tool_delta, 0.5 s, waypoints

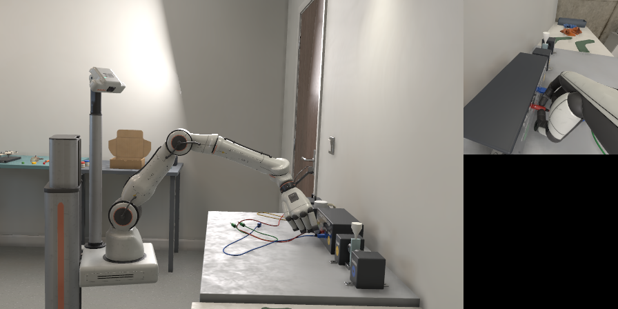R 343 476 1747, 49 87 6, -2 7 -100, 0, tips 21 52 154, 25 82 157, 9 63 89, -14 61 80, -31 59 72. Base. Camera 507, 0 11 99, 100 -3 0

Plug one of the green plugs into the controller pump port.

R500500497500500500510t502494501i499509499m500499510r500496511l502496510 B500500500
